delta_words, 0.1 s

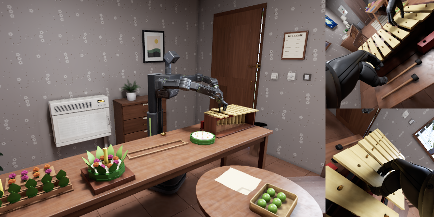R 538 511 1845, 2 100 1, 83 -2 56, 35, tips 13 15 104, 20 63 105, 4 63 105, -9 36 47, -18 35 43. L 578 470 2142, -3 100 -2, -56 0 83, 28, tips 12 -19 104, 20 -59 105, 5 -59 105, -9 -34 55, -18 -33 50. Base. Camera 1488, 0 25 97, 100 1 0

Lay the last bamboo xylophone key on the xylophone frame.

R down 12 close 15t500508499i500496499m500497500r500500500l500500500 L down 38t500500500i500500500m500500500r500500500l500500500 B500500500
